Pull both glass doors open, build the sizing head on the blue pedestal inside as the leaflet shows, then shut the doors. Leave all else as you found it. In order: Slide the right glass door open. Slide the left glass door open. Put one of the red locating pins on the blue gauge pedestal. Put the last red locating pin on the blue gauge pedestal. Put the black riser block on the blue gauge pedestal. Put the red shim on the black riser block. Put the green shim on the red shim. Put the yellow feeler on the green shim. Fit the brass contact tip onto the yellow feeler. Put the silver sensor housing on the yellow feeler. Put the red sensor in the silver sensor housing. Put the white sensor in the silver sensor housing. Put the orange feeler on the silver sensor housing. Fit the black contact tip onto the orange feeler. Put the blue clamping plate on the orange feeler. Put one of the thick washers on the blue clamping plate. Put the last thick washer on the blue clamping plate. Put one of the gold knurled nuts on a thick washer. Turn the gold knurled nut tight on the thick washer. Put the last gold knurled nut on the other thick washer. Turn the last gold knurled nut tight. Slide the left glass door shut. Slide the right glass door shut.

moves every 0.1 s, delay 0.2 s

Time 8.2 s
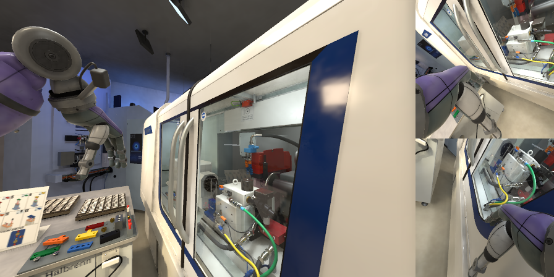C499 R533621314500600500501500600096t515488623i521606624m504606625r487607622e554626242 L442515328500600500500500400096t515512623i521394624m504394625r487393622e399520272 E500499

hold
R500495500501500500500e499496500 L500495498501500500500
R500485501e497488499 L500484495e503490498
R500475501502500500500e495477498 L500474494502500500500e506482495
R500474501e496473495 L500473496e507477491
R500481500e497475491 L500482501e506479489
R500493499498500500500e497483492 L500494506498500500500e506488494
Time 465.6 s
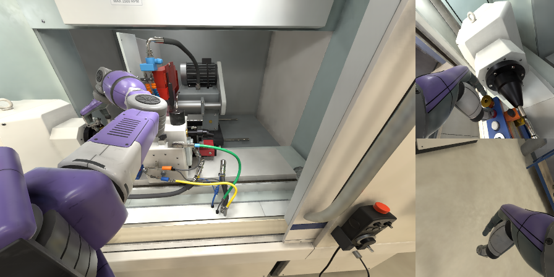C531 R583704181468588464590539516013t514527625i515567625m506543574r490540566e530604158 L385569383500600500594500533018t515477625i515429625m506457574r490460566e454533333 E537531

hold
Lt500499500i500501500
Lt500495500i500505500
hold
Lt500495500i500506500
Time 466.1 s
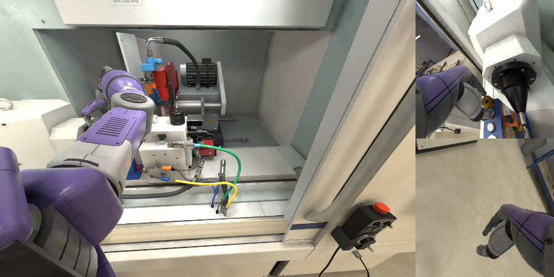C531 R583704181468588464590539516013t514527625i515567625m506543574r490540566e530604158 L385569383500600500591500541018t515476625i515430626m506457574r490460566e452533333 E537531

Lt500500499i500506500
Li500506500
Lt501492498i501506498
Lt502480495i503515494m500500498r500500498
Lt503470491i504524490m500500497r500500497
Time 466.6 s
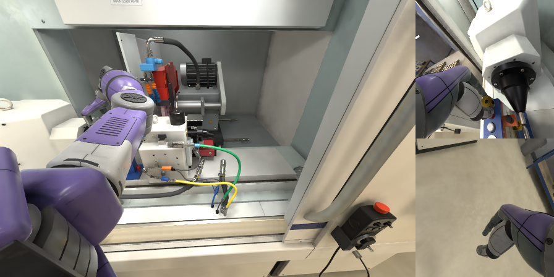C531 R583704181468588464590539516013t514527625i515567625m506543574r490540566e530604158 L385569383501600500591499541013t515475624i515437626m506457574r490460566e452533333 E537531

L500500500500508500500t503469489i505526489
L499500500500521500500t503471489m500500497r500500497e529502503
L500500500500530501500m500500497r500500497
L500500500500532501500t501471489m500500497
L499500501500532500500t497472490m500500497r500500497
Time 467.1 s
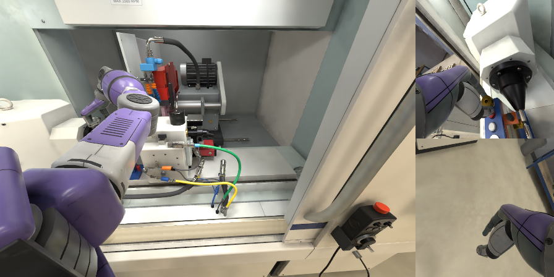C531 R583704180468588464590539516013t514527625i515567625m506543574r490540566e530603158 L385569383501600500597499523010t518472624i515437625m507457571r490460562e461534333 E537531

L499500502500533500500
L500500503501534500500t494472490m500500497r500499497e512481497
L500500503501533500500
L500500503501528500500i505527488m500500497
L501500504500520501500t492473489r500499499
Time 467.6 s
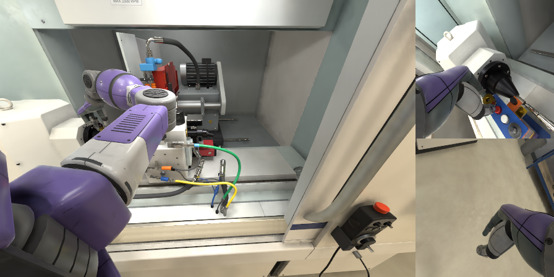C531 R583704181468588465591539516013t514527625i515567625m506543574r490540566e530603159 L385569382501600500594499467009t521470624i515437625m507456566r490459558e469527333 E537531

L502500504500514500500
L502500504500512500500m500499499r500499499e496488498
L500500501500496500500e501502500
hold
Lt497476491i504527488m500499499r500499500
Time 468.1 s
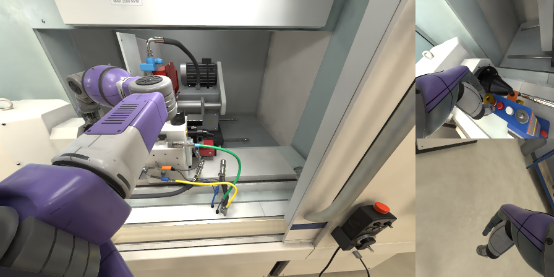C531 R583704181468588465591539516013t514527625i515567625m506543574r490540566e530604159 L384569382500600499581500442009t521470624i516437625m507456564r490458556e469523332 E537531

Lt509482493
L507499501t508493498i503522490
L508499501t507498500i503518492m500500501r500500501
L510499504500500499500t505510505i501506498m500502504r500502504
L511499505501490498500t503524507i500492501m499501506r500501506
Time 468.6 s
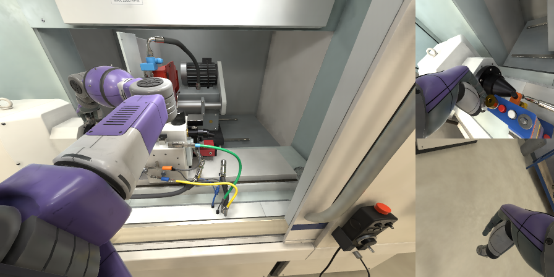C531 R583703181468588464591539516013t514527625i515567625m506543574r490540566e531603158 L383569382499600499586500449000t510448616i516443624m507455562r490457556e469524332 E537531

L511499505501474498500t502528508i499487502m499501506r500503507
L510500504500462499500t503533508i499487501m500500505r500502507
L510501504500456499500t504537508i499493500m500500502
L509503504500455499500t506541508m500500502r500500502
L509504505500456499500t508543507m500500502
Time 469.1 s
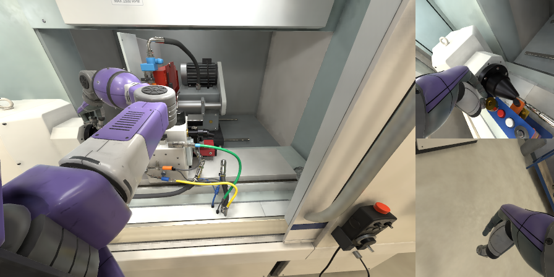C531 R583704181468588464591539516013t514527625i515567625m506543574r490540566e531604159 L384568383500600500599500485000t509453617i515431625m506456570r490460565e466532333 E537531

L509506505500464499500t510545506
L510507507500482500500t513544505m500500502
L511507508500494499500t515544503m500500502
Lt514544502m500500502
Lt514538500
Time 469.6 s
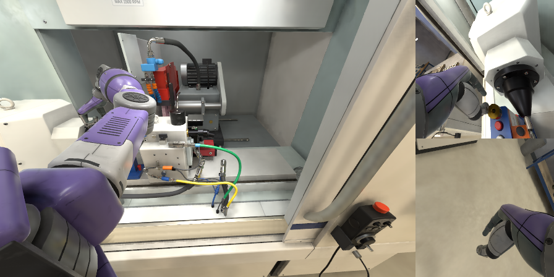C531 R584704181468588465591539516013t514527625i515567625m506543574r490540566e531604159 L384567382499600500592501540005t515463621i515430625m506457572r490460566e454533334 E537531

Lt497501500i500499501
Lt490496501i500499501
Lt489493501i500499500
Lt495494500
Lt498494500
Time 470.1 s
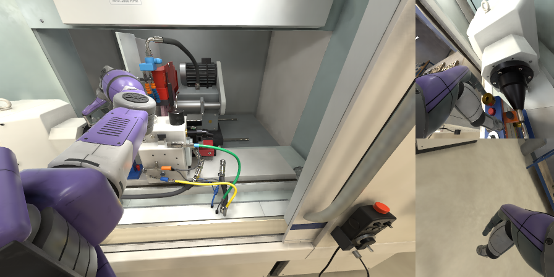C531 R583704181468588464591539516013t514527625i515567625m506543574r490540566e530603159 L386569383501600500592499539043t519500624i515428626m506457574r490460566e454533333 E537531

Lt499494500
Lt500494500
Lt500494500
Lt500494500
Lt500494500
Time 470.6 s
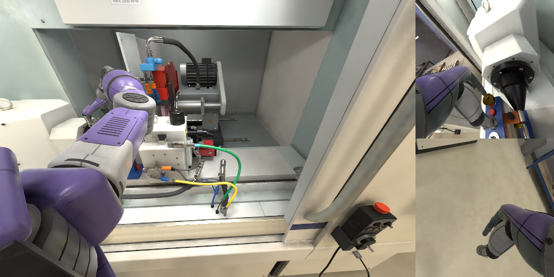C531 R583704181468588464590539516013t514527625i515567625m506543574r490540566e530603158 L386569383501600500592499540034t515492624i515428625m506457574r490460566e454533333 E537531

Lt500494500
Lt500495500
Lt500495500
Lt500495500
Lt500495500
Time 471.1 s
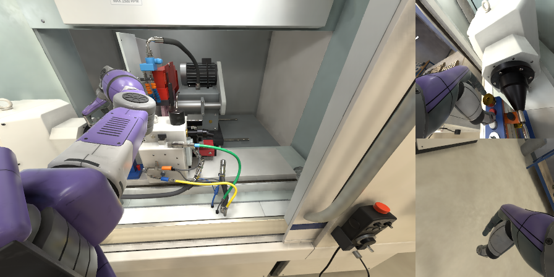C531 R583704181468588464590539516013t514527625i515567625m506543574r490540566e530603158 L386569383501600500592499540026t515483624i515428625m506457574r490460566e454533333 E537531

Lt500495500
Lt500496500
Lt500496500
Lt500496500
Lt500496500
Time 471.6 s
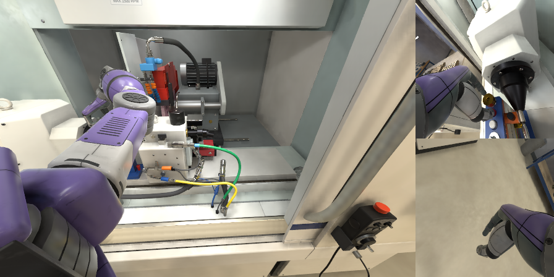C531 R583704181468588464590539516013t514527625i515567625m506543574r490540566e530603158 L386569383501600500592499540019t516476624i515428625m506457574r490460566e454533333 E537531

Lt500496500
Lt500496500
Lt499496500
Lt499500500
Lt500493498i501507499m500500499r500500499
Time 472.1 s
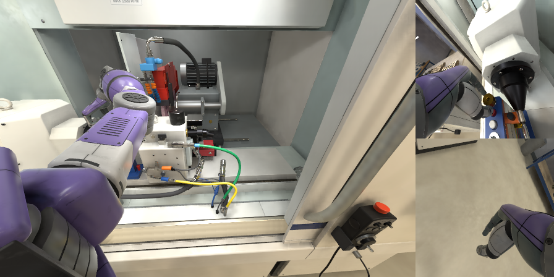C531 R583704181468588464590539516013t514527625i515567625m506543574r490540566e530603158 L386569383501600500592499540013t515471625i515428625m506457574r490460566e453533333 E537531

Lt502484494i502517496m500500497r500500497
Lt503474490i503525492
Lt503475490i503522492m500500497r500500497
Lt503475490i503523492m500500497r500500497
L499499500500509500500t503474490m500500497
L499499501500522500500m500500497r500500497e528501502
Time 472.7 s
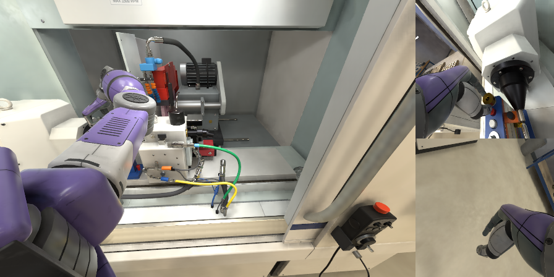C531 R583704181468588464590539516013t514527625i515567625m506543574r490540566e530603158 L386569383501600500592499540007t515467623i516435624m507456570r490460563e454533333 E537531

L499500501500531500500m500500497r500499497
L499500500500532501500
L499500501501533501500t499475490m500500497r500499498
L499500503501533501500e517485497
L500500504500533500500t494475490m500499498r500499498
